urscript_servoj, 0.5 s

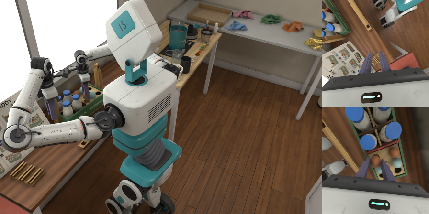R joints 98 17 -101 79 -81 83 -3, 511 -62 131, 0 0 -100, 90 -44 0, 42. L joints 118 68 -80 122 -60 113 -44, 310 290 323, 0 0 -100, -96 28 0, 26. Torso joints 361. Base. Camera -592 800 1184, 42 -64 -64, -81 -59 6
servoj([1.7099, 0.2925, -1.7648, 1.3806, -1.4076, 1.4523, -0.0523]) # right
rq_move(171) # right
servoj([2.0678, 1.1858, -1.3978, 2.1371, -1.0416, 1.9808, -0.7702]) # left
rq_move(204) # left
set_torso([0.361])
set_base([0.000, 0.000, 0.0000])

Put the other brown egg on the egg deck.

servoj([1.6909, 0.2957, -1.7731, 1.3826, -1.4238, 1.4299, -0.0529]) # right
rq_move(175) # right
set_base([0.000, 0.000, 0.0001])
